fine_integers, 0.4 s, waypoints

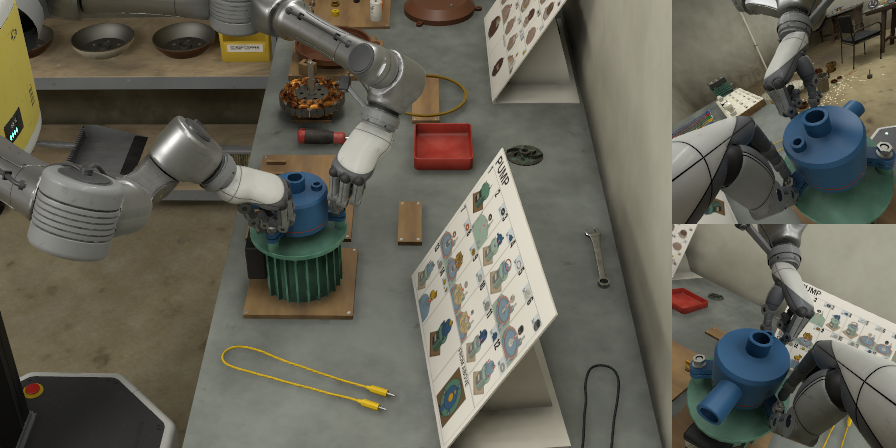R 557 -113 171, 3 22 -98, 100 3 3, 8, tips 16 33 134, 17 68 136, 7 48 80, -11 44 71. L 667 -50 169, -21 4 -98, 36 93 -4, 3, tips 16 -36 134, 17 -63 135, 7 -48 71, -11 -46 62. Base. Camera 798 -1569 1246, -7 80 -59, 100 6 -4
55686,-11286,17059,-20885,-21514,-2621,848,1565,3293,13413,1671,6771,13557,719,4752,7999,-1052,4373,7115,66698,-4974,16924,-5357,-28738,-52,350,1620,-3614,13389,1715,-6345,13545,690,-4822,7113,-1071,-4607,6224,0,0,0

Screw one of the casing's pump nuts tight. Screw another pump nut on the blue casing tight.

55687,-11274,17053,-20884,-21511,-2623,863,1586,3315,13411,1663,6804,13559,638,4698,8052,-1057,4393,7120,66712,-4982,16770,-5359,-28736,-59,1095,1514,-3170,13377,1610,-7005,13532,685,-4812,7111,-1068,-4587,6285,-2,5,5
